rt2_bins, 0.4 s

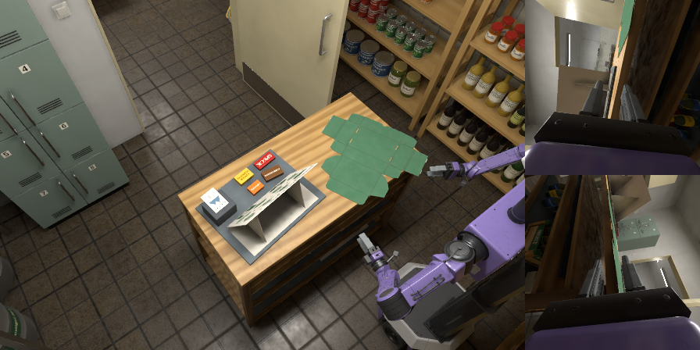R 455 -206 861, 56 82 -2, 0 2 100, 34. L 389 333 887, 99 -17 0, 0 0 -100, 34. Base. Camera 43 1091 2583, 44 -30 -85, -58 -81 -2

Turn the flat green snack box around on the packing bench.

0 128 126 129 129 128 129 163 128 128 128 128 128 128 163 128 128 128
